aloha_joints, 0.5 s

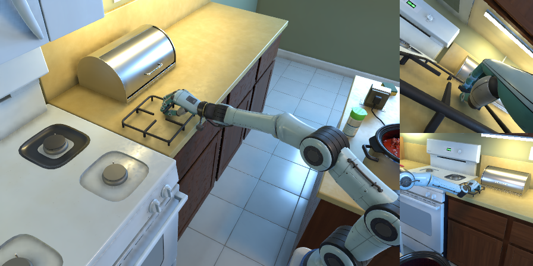R joints -67 -10 76 49 126 31 -132, 457 812 18, -3 75 -67, -3 66 75, 0, tips 18 43 147, 25 60 148, 5 58 147, -15 60 144, -33 65 130. Camera -447 221 838, 68 32 -66, 47 -88 6
[-1.174, -0.178, 1.324, 0.855, 2.192, 0.545, -2.311, 0.00, 0.018, 0.043, 0.147, 0.025, 0.060, 0.148, 0.005, 0.058, 0.147, -0.015, 0.060, 0.144, -0.033, 0.065, 0.130]

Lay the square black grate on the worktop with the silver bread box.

[-1.174, -0.177, 1.320, 0.857, 2.188, 0.543, -2.306, 0.21, 0.018, 0.029, 0.148, 0.025, 0.074, 0.149, 0.005, 0.074, 0.148, -0.015, 0.075, 0.144, -0.033, 0.077, 0.130]
